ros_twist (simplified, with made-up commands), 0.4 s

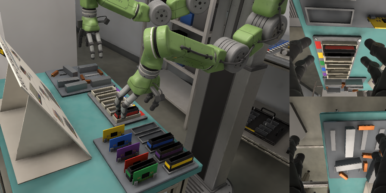R 451 -334 97, 0 0 -100, 0 100 0, 126, tips 18 -74 147, 18 74 147, -18 74 147, -18 -74 147. L 488 125 78, 1 -29 -96, 100 0 1, 91, tips 18 53 146, 18 -53 147, -18 -53 146, -18 53 146. Base. Camera 890 718 542, -51 -70 -51, -84 54 10

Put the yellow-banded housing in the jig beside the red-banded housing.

right_twist: {linear: {x: 0.000, y: 0.001, z: 0.000}, angular: {x: 0.00, y: 0.00, z: 0.00}}
right_gripper: {position: 0.126}
right_thumb: {thumb_x: 0.000, thumb_y: 0.000, thumb_z: 0.000}
right_index: {index_x: 0.000, index_y: 0.000, index_z: 0.000}
right_middle: {middle_x: 0.000, middle_y: 0.000, middle_z: 0.000}
right_ring: {ring_x: 0.000, ring_y: 0.000, ring_z: 0.000}
left_twist: {linear: {x: -0.017, y: 0.279, z: -0.001}, angular: {x: -0.24, y: 0.01, z: -0.02}}
left_gripper: {position: 0.091}
left_thumb: {thumb_x: 0.000, thumb_y: 0.000, thumb_z: 0.000}
left_index: {index_x: 0.000, index_y: 0.000, index_z: 0.000}
left_middle: {middle_x: 0.000, middle_y: 0.000, middle_z: 0.000}
left_ring: {ring_x: 0.000, ring_y: 0.000, ring_z: 0.000}
cmd_vel: {linear: {x: 0.000, y: 0.000}, angular: {z: 0.000}}
